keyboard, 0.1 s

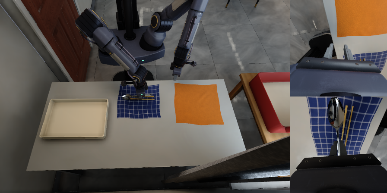R -22 900 506, 0 100 0, -18 0 98, 8. L 212 900 654, 0 100 0, -23 0 -97, 34. Base. Camera 986, 1 88 48, 100 -1 0

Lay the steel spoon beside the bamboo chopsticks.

R> d1 x7 L> d1 B -7 19 -2.5
